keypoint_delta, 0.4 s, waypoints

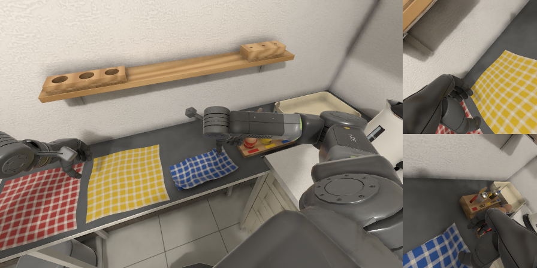R 84 508 428, -3 100 -2, 60 3 80, 50, tips 15 15 124, 21 79 125, 4 79 125, -13 80 122, -27 82 110. L -361 463 312, 0 100 0, 2 0 -100, 46, tips 15 -16 124, 21 -77 125, 4 -78 125, -13 -78 122, -27 -81 109. Base. Head -34 46. Camera 574, 0 72 70, 100 0 0

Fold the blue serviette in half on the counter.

R503510497483499527515500475t500500500i500500500m500500500r500500500l500500500 L500500500500499500499500500t500499500i500499500m500500500r500500500l500500499 B500500500 E499499
